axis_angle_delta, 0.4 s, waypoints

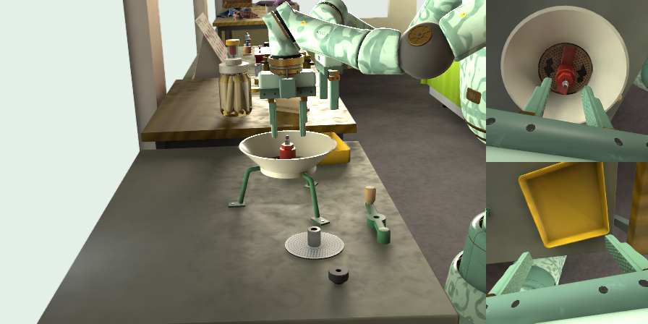R 379 -311 152, 0 0 -100, 0 -100 0, 110. L 527 -19 162, -1 1 -100, -100 10 1, 46. Base. Camera 697 1125 494, -6 -94 -32, -100 8 -5

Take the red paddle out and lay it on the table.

right position: 0.0 0.0 0.0
left position: 0.2 -0.1 -4.3; rotation: -0.31 -0.95 -0.04 0.9
base: 0.0 0.0 0.0
